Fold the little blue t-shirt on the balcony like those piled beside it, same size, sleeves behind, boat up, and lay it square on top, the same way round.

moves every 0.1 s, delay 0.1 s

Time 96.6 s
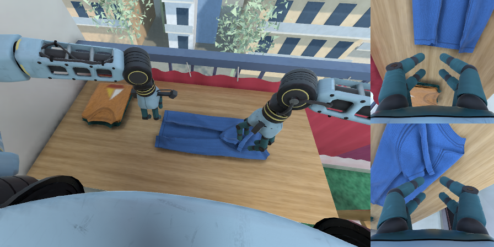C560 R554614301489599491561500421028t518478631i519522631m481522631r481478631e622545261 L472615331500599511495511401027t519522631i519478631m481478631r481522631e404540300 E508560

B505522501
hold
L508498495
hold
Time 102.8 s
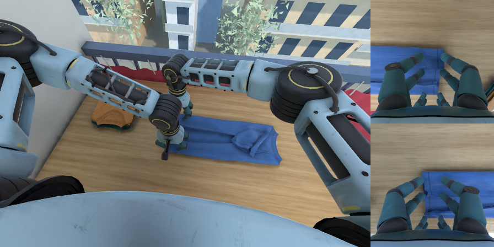C560 R495629335499600495599500486031t518477631i519524631m481524631r481476631e558556298 L491629303501600505401500514031t519523631i519476631m481476631r481524631e421544310 E508560

R502507499501500500500 L501507500
R502508498502500500500 L501508500499500500500
R502508498 L501508499499500500500
R501508498502500500500 L500508499
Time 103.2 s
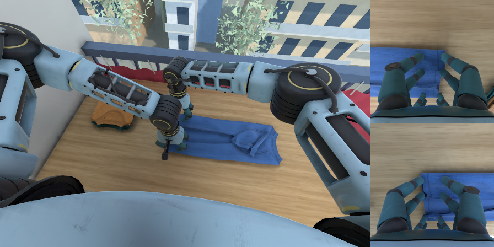C560 R496631335500600496599500486031t518477631i519524631m481524631r481476631e558556298 L491631304501600504401500514031t519523631i519476631m481476631r481524631e422546310 E508560

R501507498 L500508499499500500500
R501507498502500500500 L500507499
R502506498 L500506499499500500500
hold
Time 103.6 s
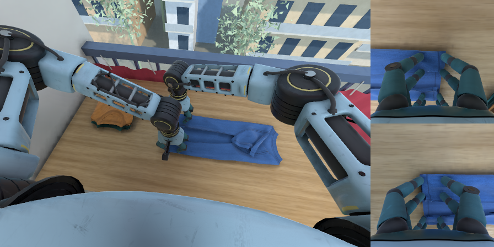C560 R496634335500600498599500486031t518477631i519524631m481524631r481476631e559557298 L491634304501600502401500514031t519523631i519476631m481476631r481524631e422547310 E508560

R501502499
L501501500
hold
hold
hold
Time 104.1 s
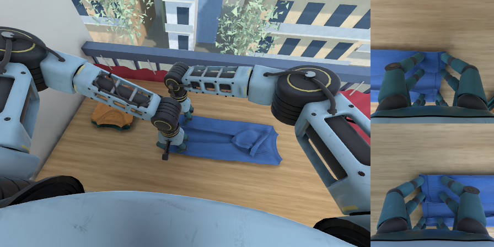C560 R496634335500600499599500486031t518477631i519524631m481524631r481476631e559557298 L491635304501600502401500514031t519523631i519476631m481476631r481524631e422548310 E508560

R500502499 L500502499
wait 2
R501502499 L501502499
R501503499 L501503499
hold
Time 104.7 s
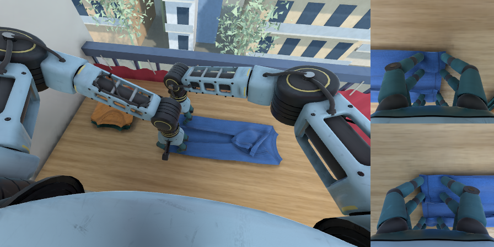C560 R496635335500600499599500486031t518477631i519524631m481524631r481476631e559558298 L491635304501600502401500514031t519523631i519476631m481476631r481524631e422548310 E508560

hold
Rt500499500 L500502499
R500503499 L500503499
Ri500500499 Lm500500501
Rr500501500
hold
L501503499t500501501r500500501
Rm500500499
Ri500499501
Li500499500
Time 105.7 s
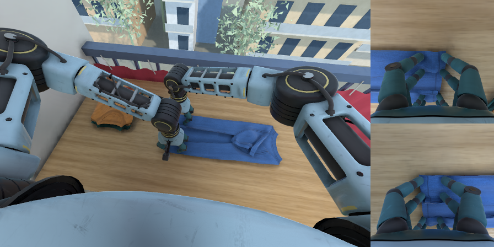C560 R496635335500600499599500486031t518476631i519524630m481524631r481476631e559558298 L491636304501600502401501514031t519524632i519477631m481477631r481524631e422548311 E508560

Lm500499500
hold
Rm500500501
R501503499t500504500i500495500m500497501r500505500 Lt500494499i500504500m500504500r500494499
R502503499 L501503499
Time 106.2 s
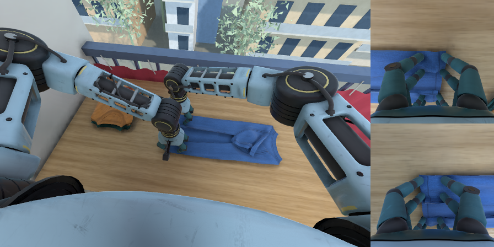C560 R496635335500600499599500486031t518477631i519524631m481524631r481477631e559558298 L491636304501600502401500514031t519524632i519477631m481477631r481524632e422548311 E508560

R504502499t500505500i500495500m500495500r500505500 L503503499t500494500i500504500m500505500r500494500
R504503499t500504500i500495500m500495500r500505500 L504503499t500495500i500505500m500505500r500495500
R504503499t500505500i500495500m500495500r500505500 L504503499t500496500m500505500r500495500
R504503499t500505500i500495500m500495500r500505500 L504503499t500495500i500504500m500504500r500495500
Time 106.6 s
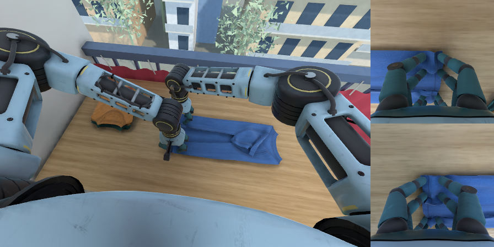C560 R497635335500600499599500486020t518482631i519519631m481519631r481482631e560558298 L492636304501600502401500514019t519517631i519482631m481482631r481518631e423548311 E508560

R505503499t500505500i500495500m500495500r500505500 L504503499t500495500i500504500m500504500r500495500
R504503499t500505500i500495500m500495500r500505500 L504503499t500495500i500504500m500504500r500495500
R504503499t500505500i500495500m500495500r500505500 L504503499t500495500i500504500m500504500r500495500
R503503499t500505500i500495500m500495500r500506500 Lt500495500i500504500m500504500r500495500
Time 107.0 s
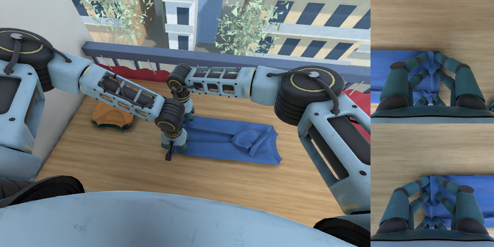C560 R498635335500600499599500486010t518488631i519514631m481514631r481487631e561558298 L493636304501600502401500514009t519511631i519486631m481486631r481513631e424549312 E508560

R503503499t500505500i500495500m500495500r500506500 L502503499t500495500i500504500m500504500r500494500
Rt500506500i500495500m500495500r500506500 Lt500494500i500504501r500494500
Rt500506499i500494500m500494500r500507499 Lt500494499i500499500m500499500r500494499
Rt500502499m500494500r500508499 Lt500499499i500499500m500499500r500493499
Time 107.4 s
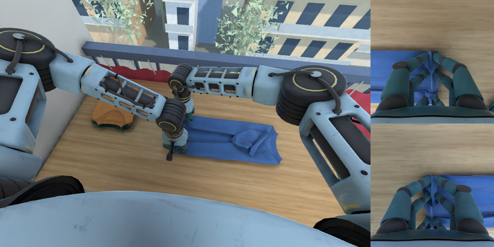C560 R499635335500600499599500486004t518492632i519512632m481511632r481490632e562557298 L494635304501600502401500514004t519507632i519487632m481488631r481510632e425549312 E508560

Rt500503499i500497499m500497499r500505498 Li500500499r500492499
Rt500512495i500483492m500483492r500518491
R500503499t500521489i500470482m500470482r500531480 Lt500494498i500508497m500508497r500491496
R500503499t500527483i500462472m500462472r500539470 Lt500484492i500523489m500523489r500478486
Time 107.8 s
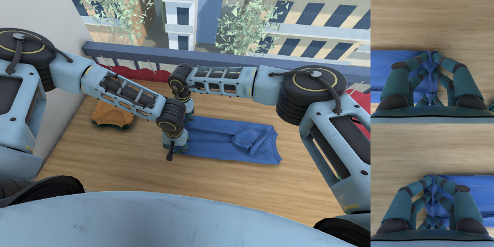C560 R499635335500600499599500486001t518494631i519510632m481510632r481492632e562557298 L494635304501600502401500514005t519507631i519486631m481486631r481506632e425549312 E508560

L501503499t500477486i500534479m500535479r500467475
Rt500526483 Lt500475484i500537475m500536475r500464471
Rm500463473r500538471 L500502499t500476484i500536476m500536476r500464472
Lm500535476
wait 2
R502501499 L501500499
R503499498499500500500 L502498499501500501500
R504496498499500501500 L504495499
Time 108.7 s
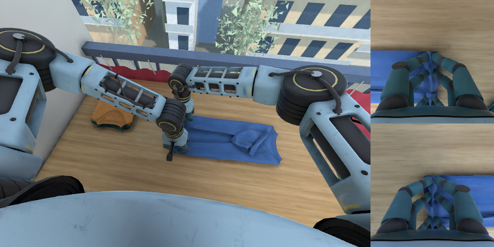C560 R499635335499600499599500486000t518494631i519510632m481509631r481493632e562557298 L494635304501600502401500514001t518505630i519488630m481488630r481505631e425549312 E508560

R505494498 L505493498501500502500
R507492498499500501500 L506492497
R507491498499500501500 L507491497501500502500
R507491498 L507491498
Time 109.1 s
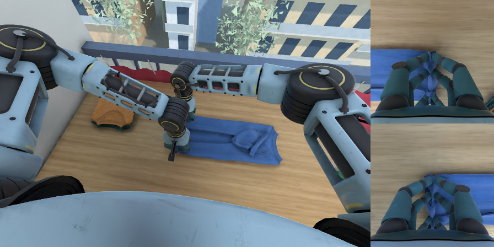C560 R501633334499600498599501486000t518494631i519510632m481509631r481493632e564556298 L495633303499600503401499514001t518505630i519488630m481489630r481505631e427547312 E508560

R508492498500500501500 L508491498
R508492497 L508492498
R508492498500500501500 L508492498500500501500
R508492498 L508493498
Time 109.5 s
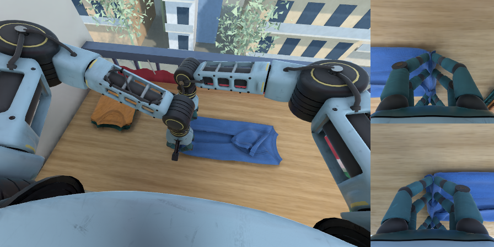C560 R503630334497600497599502486000t518494631i519510632m481509631r481493632e568554298 L498629303498600504401497514001t518505630i519488630m481489630r481505631e430546312 E508560

R508493498 L508493498
R507495498 L507495498
R506496498 L506496498
R504498499500500501500
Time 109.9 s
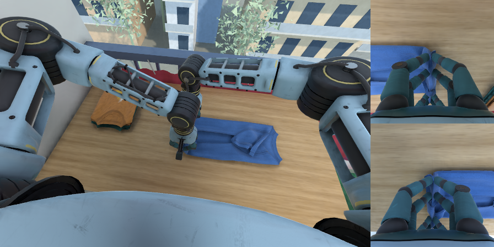C560 R506627333497600497599503486000t518494631i519510632m481509631r481493632e571553297 L500627302497600504401497514001t518505630i519488630m481489630r481505631e432545313 E508560

R502499499
hold
hold
hold
